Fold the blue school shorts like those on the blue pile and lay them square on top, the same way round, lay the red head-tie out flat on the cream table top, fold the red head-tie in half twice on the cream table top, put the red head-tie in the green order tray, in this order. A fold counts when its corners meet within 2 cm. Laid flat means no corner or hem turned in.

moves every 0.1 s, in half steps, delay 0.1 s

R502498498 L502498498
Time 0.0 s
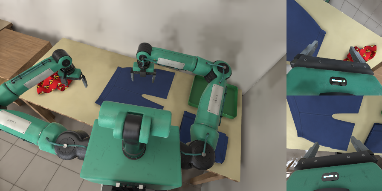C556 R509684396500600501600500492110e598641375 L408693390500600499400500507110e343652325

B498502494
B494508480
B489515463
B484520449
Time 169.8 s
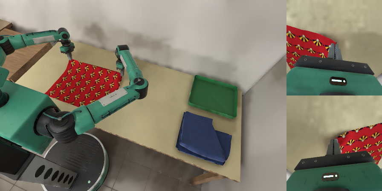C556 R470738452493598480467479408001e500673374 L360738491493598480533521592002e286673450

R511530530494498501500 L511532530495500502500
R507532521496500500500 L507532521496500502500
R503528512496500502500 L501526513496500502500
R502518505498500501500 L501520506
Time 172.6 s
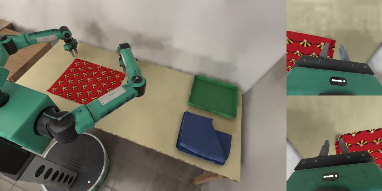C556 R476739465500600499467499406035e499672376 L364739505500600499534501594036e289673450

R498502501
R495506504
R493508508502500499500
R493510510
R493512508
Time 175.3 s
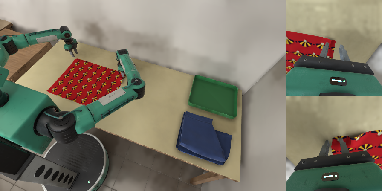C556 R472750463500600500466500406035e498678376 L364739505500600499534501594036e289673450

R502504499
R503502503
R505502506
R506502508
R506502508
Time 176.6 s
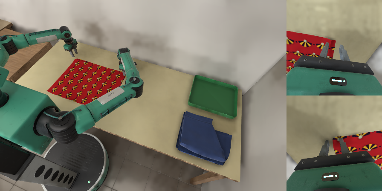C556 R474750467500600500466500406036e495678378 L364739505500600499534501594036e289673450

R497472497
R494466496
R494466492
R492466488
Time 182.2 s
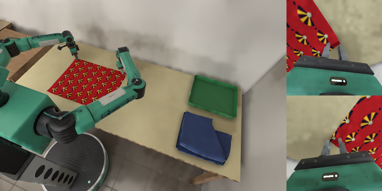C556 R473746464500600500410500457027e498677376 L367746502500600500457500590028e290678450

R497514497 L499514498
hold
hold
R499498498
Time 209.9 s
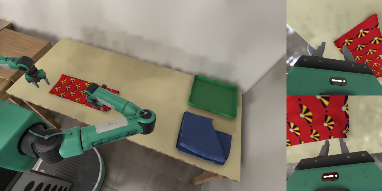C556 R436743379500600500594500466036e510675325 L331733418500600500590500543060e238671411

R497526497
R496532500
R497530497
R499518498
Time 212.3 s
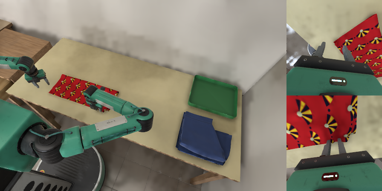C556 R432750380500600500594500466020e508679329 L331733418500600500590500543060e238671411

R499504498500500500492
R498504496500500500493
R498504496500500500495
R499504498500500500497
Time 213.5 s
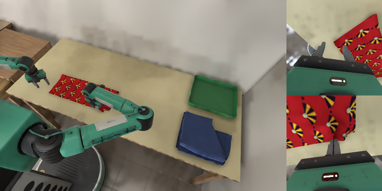C556 R432746381500600500594500466002e508677330 L331733418500600500590500543060e238671411

R497448523
R497452528
R499454531
R498460534
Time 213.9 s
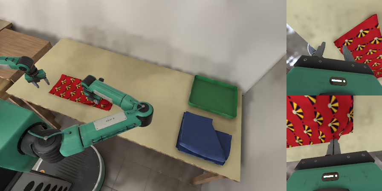C556 R431734387500600500594500466002e507672333 L331733418500600500590500543060e238671411

R497464537
R499470540
R499472545502500499500
R498476543
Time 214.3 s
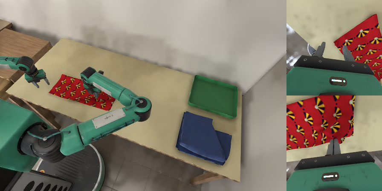C556 R431727395500600500594500466002e505669339 L331733418500600500590500543060e238671411

R498482538
R500488529e486490522
R500492520e490492516
R500496509e493496510
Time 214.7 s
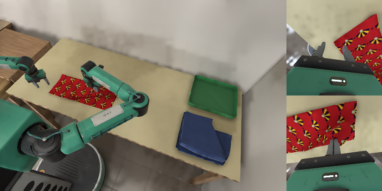C556 R431723403500600500594500466002e502666344 L331733418500600500590500543060e238671411

hold
hold
hold
hold
R499502489
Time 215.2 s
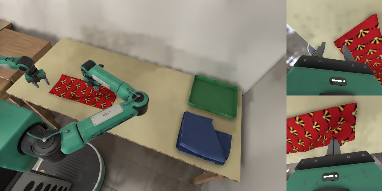C556 R431723404500600500594500466002e502666345 L331733418500600500590500543060e238671411

R501504478
R501510469
R500514462
R501518460
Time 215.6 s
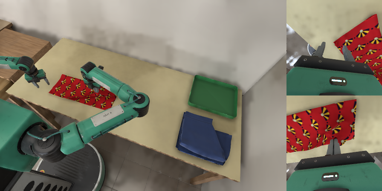C556 R431724401500600500594500466002e503666342 L331733418500600500590500543060e238671411

R502518462
R501520464
R502522466
R502526466
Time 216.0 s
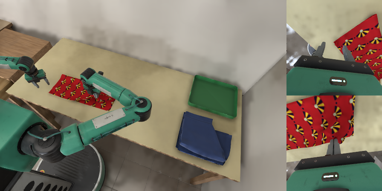C556 R431728394500600500594500466002e505669338 L331733418500600500590500543060e238671411

R501526469
R502530471
R503532472
R502534475
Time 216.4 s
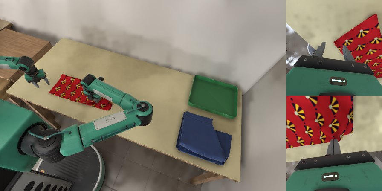C556 R431735386500600500594500466002e507672334 L331733418500600500590500543060e238671411

R502536479
R503538483
R503540488
R505532496
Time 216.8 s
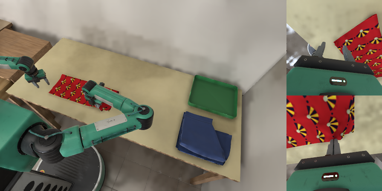C556 R432742382500600500594500466002e508676331 L331733418500600500590500543060e238671411

R503520503
R504510509
R504504514
R504502509
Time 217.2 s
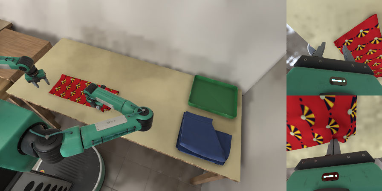C556 R433749382500600500594500466002e508678330 L331733418500600500590500543060e238671411

hold
hold
R499498498
R499498498500500500520
R498496501
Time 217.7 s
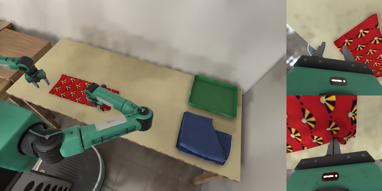C556 R433749384500600500594500466002e508679331 L331733418500600500590500543060e238671411

R495496503
R493494503
R495490503
R497482503
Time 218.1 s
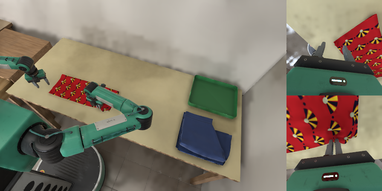C556 R432748385500600500594500466019e507679332 L331733418500600500590500543060e238671411

R501472502e502482504
R503464501e502476504
R504464500
R504476500
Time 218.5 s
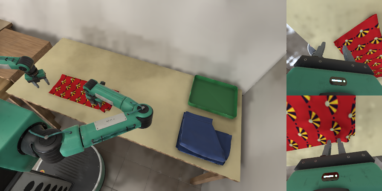C556 R433742385500600500594500466022e507675333 L331733418500600500590500543060e238671411

hold
R499498498
hold
R499498498500500500540
R504496498500506500540
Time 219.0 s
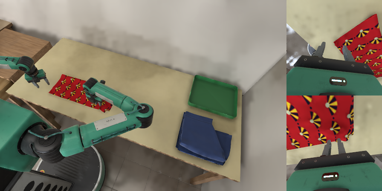C556 R433740386500600500594500466022e508674332 L331733418500600500590500543060e238671411

R506496499500516500540
R512494501500524500540
R514494502500532500525
R516494501500534500500
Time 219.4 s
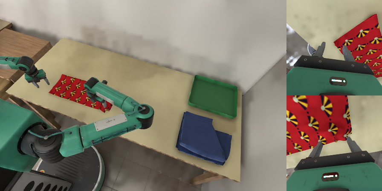C556 R434740386500600500590500456084e508674331 L331733418500600500590500543060e238671411

R516494501500534500500
R516494501500534500500
R516496501500534500500
R516496501500534500500
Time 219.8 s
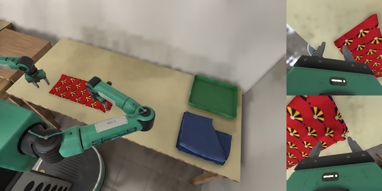C556 R438739387500600500574500432088e509674329 L331733418500600500590500543060e238671411

R516496501499534498500
R516498501499534498500
R516498501500534500500
R516498501502534499500
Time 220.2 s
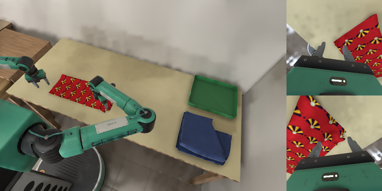C556 R441738387500600499556499417088e510674326 L331733418500600500590500543060e238671411

R516498501502534499500
R517498503500534500500e505496491
R517500503500534500500e502496495
R517500503500534500500e503500492
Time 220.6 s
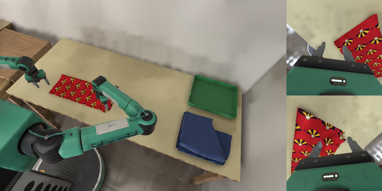C556 R445738388500600500533500406088e511674324 L331733418500600500590500543060e238671411

R516502501500534500500e503500492
R516502501500534500500
R516502501500534500500
R517504503502534499500
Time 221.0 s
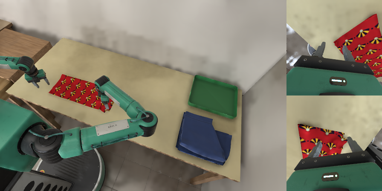C556 R449739389499600499504499400088e512674322 L331733418500600500590500543060e238671411

R517504503502534499500
R515504500500530500500
R513504500500526500500
R509504500499520498500
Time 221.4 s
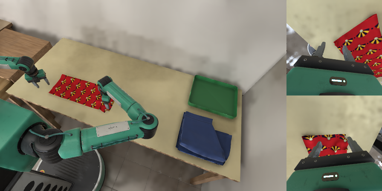C556 R453740390499600500480500402088e512674320 L331733418500600500590500543060e238671411

R506502499499514498500
R504500498500506500500
R502498499
hold
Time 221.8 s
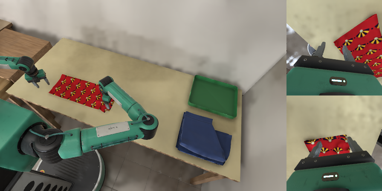C556 R454741390500600500471500404088e512675319 L331733418500600500590500543060e238671411

hold
R501502502502498499494
R503508505502496499500
R503514507502494499500
R504518509502492499500
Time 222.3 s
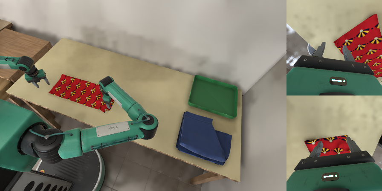C556 R455742391500600500473500404082e512675319 L331733418500600500590500543060e238671411

R503520507502494499500
R502520504502496499500
R500520500
R500518500
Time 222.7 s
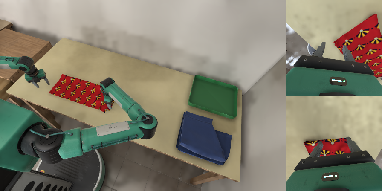C556 R456747393501600501477502403082e512677320 L331733418500600500590500543060e238671411

R502512499
R502508499
R499504498
hold
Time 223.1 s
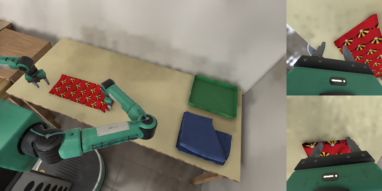C556 R456750393501600502477502403082e511678320 L331733418500600500590500543060e238671411

R499498498500498500500
hold
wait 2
R499500498
R499502498
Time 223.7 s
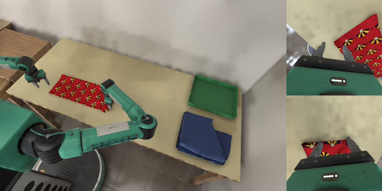C556 R456750393501600501478502402082e511679320 L331733418500600500590500543060e238671411

R499504498
R499504498
R499504498
hold
hold
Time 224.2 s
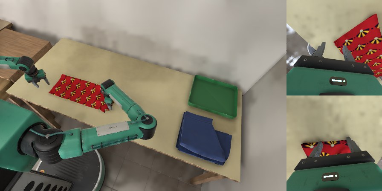C556 R456750393501600501478501402082e511679320 L331733418500600500590500543060e238671411

R499504498500500500518
hold
hold
hold
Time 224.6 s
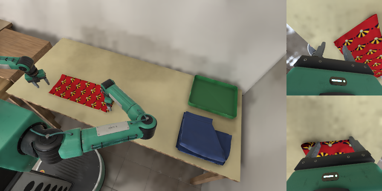C556 R456750393500600501478501402100e511679320 L331733418500600500590500543060e238671411

hold
hold
hold
hold
R501504497500500500509
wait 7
R499494498
R500486496
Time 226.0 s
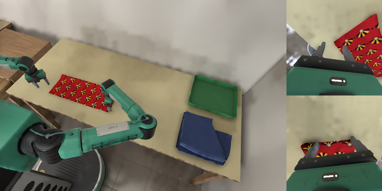C556 R456750393500600501478501402108e511679320 L331733418500600500590500543060e238671411

R499474494
R497464493500496500500
R490462493500490500500
R486464493500486500500
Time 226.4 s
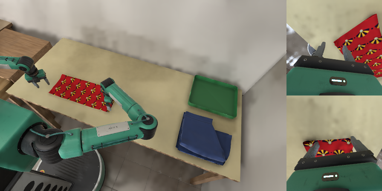C556 R456745392500600501479501402109e512677320 L331733418500600500590500543060e238671411

R481468493498486501500
R479474492498488501500
R481480493500492500500
R487486495500494500500
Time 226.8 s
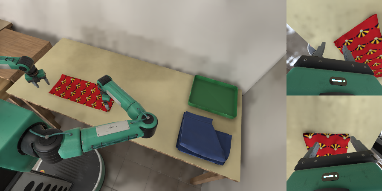C556 R452739391500600501489501401109e512675321 L331733418500600500590500543060e238671411

hold
hold
hold
R498498496
R497498497500500500492 L502498499500500500492
